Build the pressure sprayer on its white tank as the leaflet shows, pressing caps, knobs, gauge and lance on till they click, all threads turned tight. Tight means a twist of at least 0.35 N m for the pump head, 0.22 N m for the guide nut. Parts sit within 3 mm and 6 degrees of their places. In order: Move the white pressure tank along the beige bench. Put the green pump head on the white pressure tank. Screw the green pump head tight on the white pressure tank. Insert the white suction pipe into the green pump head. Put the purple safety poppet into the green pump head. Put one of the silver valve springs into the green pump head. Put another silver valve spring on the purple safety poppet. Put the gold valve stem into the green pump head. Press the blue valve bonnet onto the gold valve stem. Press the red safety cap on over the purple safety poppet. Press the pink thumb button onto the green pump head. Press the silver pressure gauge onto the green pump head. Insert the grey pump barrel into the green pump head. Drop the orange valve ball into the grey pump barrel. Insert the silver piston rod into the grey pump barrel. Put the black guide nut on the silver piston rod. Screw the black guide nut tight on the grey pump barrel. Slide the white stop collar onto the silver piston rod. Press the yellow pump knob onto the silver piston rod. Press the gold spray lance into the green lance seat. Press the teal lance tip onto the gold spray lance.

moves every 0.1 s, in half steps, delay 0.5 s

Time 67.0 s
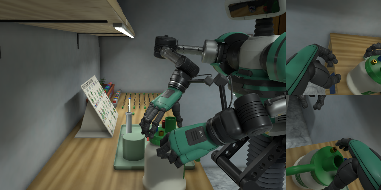C512 R520570445497600504426500433096t515478617i521616618m504617619r487617616l472613596e525506544 L522566397490570571598493520027t515474624i524432625m506432625r490459566l479461560e628501360

Rt500506503i500494504m500494504r500494504l500495504
Rt500511505i500489506m500489506r500488506l500491507
Rt500511505i500487506m500488505r500487505l500488508
Ri500487504m500488503r500488502l500489506
Rt500498500i500501500m500489501r500494501
R501506503t500520503i499491502m500497500r500501500l500502499
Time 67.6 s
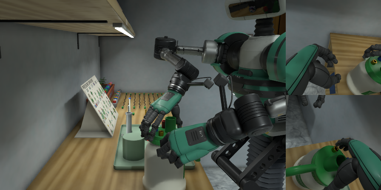C512 R519571445497600504426500433096t515478618i521616618m504617619r487617616l472613596e525506544 L522566397490570571598493520027t515474624i524432625m506432625r490459566l479461560e628501360

R501512503t501547502i499478504m500493501
R501514503t503566495i499466504m500486501r500502500
R497516501500500500500i499465504m500482501
R496518498t504568493i499456503m501473499r500496500l500497501
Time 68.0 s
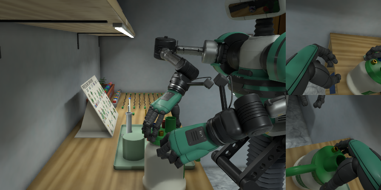C512 R519571445497600504425500433096t515486622i521606624m504604625r487603621l472600605e525506544 L522566397490570571598493520027t515474624i524432625m506432625r490459566l479461560e628501360

Rm501472499r500492500l500494503
R496520500t504570492i499458503m501475499
R497520501499520502500m501476500r500491501
R499520502498558504500i499460502r501490501
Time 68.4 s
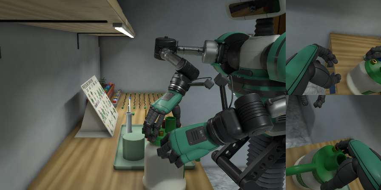C512 R520571445497600504426500433096t515492623i521607623m503606625r487603622l472602604e525507544 L522566397490570571598493520027t515474624i524432625m506432625r490459566l479461560e628501360

R499520502498588504500
R499520502498600506500
R498518504497600507500
R498518504499600508500
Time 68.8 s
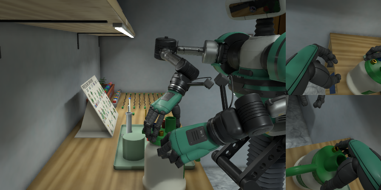C512 R520571445497600504425500434096t514487622i521604624m504603625r487599621l472596606e525507543 L522566397490570571598493520027t515474624i524432625m506432625r490459566l479461560e628501360

R501518503501602509500
R502518501500602511500
R502518501502582512500t509573494r500490501
R497518501503544510500
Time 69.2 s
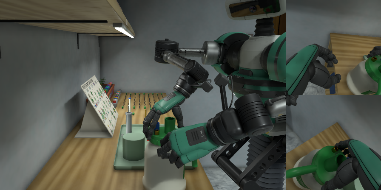C512 R519571445499600504401499486096t512487622i522604624m504604625r487599621l472596607e526512528 L522566397490570571598493520027t515474624i524432625m506432625r490459566l479461560e628501360

R495518502504516506500t513573495i497461502r500490501
hold
hold
R497508501502502505500t511556502i497471503m500482500r500493501e502490496
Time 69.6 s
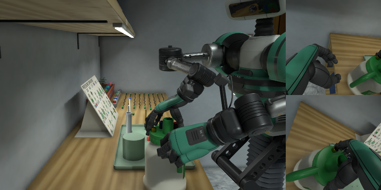C512 R520571445500600502411499545096t504488621i523603624m505604625r488600621l472596607e529517517 L522566397490570571598493520027t515474624i524432625m506432625r490459566l479461560e628501360

R499500502500502504500t503519505i499491502m500494501r500498500e499486497
R497498501t500499500i500501500m500501500r500501500
R499496502i500501500m500501500r500502500l500501499
R506474502t500500499i500501500m500502500r500502500l500502499e502472496
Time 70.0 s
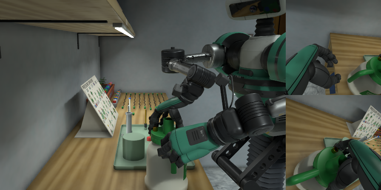C512 R520571445499600502421498561096t501487620i524602625m505603625r488600621l472596607e531518513 L522566397490570571598493520027t515474624i524432625m506432625r490459566l479461560e628501360

R511456505501494503500t501500500i500501500m500503500r500503500l500503499e498450504
R510462502500460500500t502497499i500505498m500506498r500507499l500506497e491446527
R506484502501424498500t508493498i499510495m500510495r500513496l500513492e484450554
R501496503503402499500t509493498i498511494m499510494r500512494l501512492e482458570
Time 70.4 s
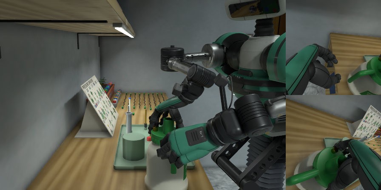C512 R520571445499600501421498561096t501483619i524604625m505604625r487601621l472596607e530516513 L522566397490570571598493520027t515474624i524432625m506432625r490459566l479461560e628501360

R499500502503398499500t508496498i498507495m499505496
R499502502502398496500i499503498l500505496e486482587
R500500500502398496500t504501500
R500498500501396498500e495494597
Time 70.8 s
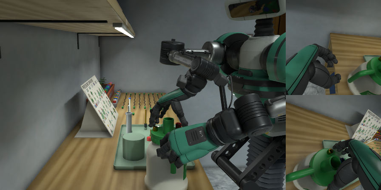C512 R521565445497600502415497553096t502483619i524606624m505608625r487605621l472599605e530509515 L522566397490570571598493520027t515474624i524432625m506432625r490459566l479461560e628501360

R500500500501404498500l499504497
R499514502499438497500t501500500
R499532502499474497500
R498534499
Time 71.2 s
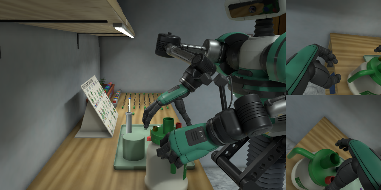C512 R521565446497600503403498477096t512477617i522616618m504616619r487617615l473610598e526502535 L522566397490570571598493520027t515474624i524432625m506432625r490459566l479461560e628501361

R498524499
R500512500
hold
hold
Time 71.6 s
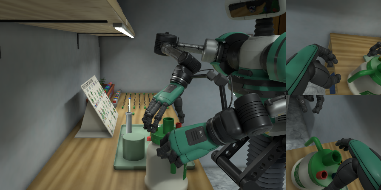C512 R521565446497600502428499431096t514478618i522617618m504616619r487617615l472613596e526502546 L522566397490570571598493520027t515474624i524432625m506432625r490459566l479461560e628501360

R500500500
hold
Rt500506503i499493504m500495503r500496503l500495504
Rt500511506i499488507m500490506r500490506l500490507
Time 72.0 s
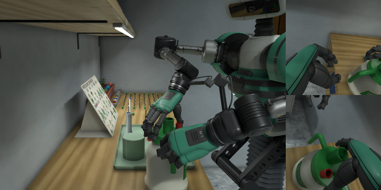C512 R521571446497600502429499429096t515478618i522617618m504616619r487617615l472614595e525506547 L522566397490570571598493520027t515474624i524432625m506432625r490459566l479461560e628501360

Rt500511505i500487506m500489505r500489506l500490507
Rt500510504i500487504m500489503r500489503l500491506
Rt501501500i500501500m500489501r500489501l500492504
R500506500t500502501m500499501r500496500l500497502
R500512500t501527505i499489503m500494501r500499500
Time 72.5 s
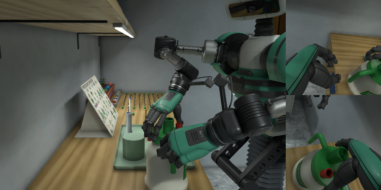C512 R521571446497600502429499429096t515483621i521610622m504612622r487613618l472609599e525506547 L522566397490570571598493520027t515474624i524432625m506432625r490459566l479461560e628501360

R501514503t502553503i499473505m500487501
R499516502t504571495i499463504m500480500
Ri499463504m501478500r500492501
R498518499r500490502
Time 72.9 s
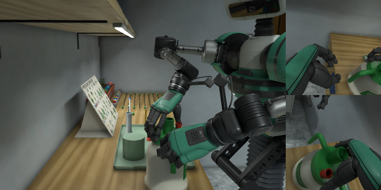C512 R521571446497600502429499429096t515483621i521608623m504603625r487599621l472597606e525506546 L522566397490570571598493520027t515474624i524432625m506432625r490459566l479461560e628501360

R497520501t504568493i499465504r501494501
R497520501500522500500t504568493r501495501
R497520501499560502500r501493501
R497520501498592504500r500490501
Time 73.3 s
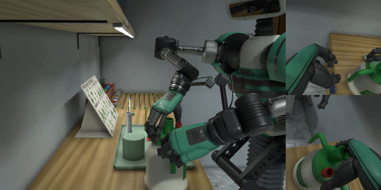C512 R521571446497600502429499429096t514489623i521606624m503605625r487601621l472599605e525506547 L522566397490570571598493520027t515474624i524432625m506432625r490459566l479461560e628501360

R496502498500496500500
Rt511567494i497465504m499477501r500489502
hold
Rt500567493r501494501
Rt498567493r501493501
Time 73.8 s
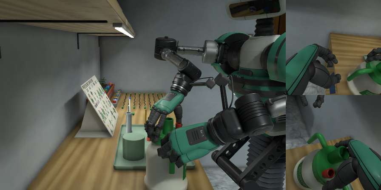C512 R522571446498600502419499441096t508489622i523606624m505606625r488602621l472599605e525507543 L522566397490570571598493520027t515474624i524432625m506432625r490459566l479461560e628501360

hold
R499508502499506502500t499567493r501492501
R498514504499514502500
R498518504499518502500
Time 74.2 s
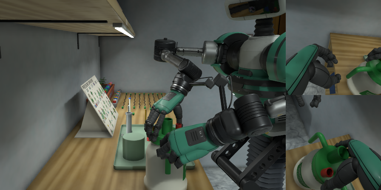C512 R521571445499600502420500440096t513489623i522606624m504605625r487600622l472599605e525508543 L522566397490570571598493520027t515474624i524432625m506432625r490459566l479461560e628501360

R500520506500520500500
R498522506500516500500
Rt515566495
hold
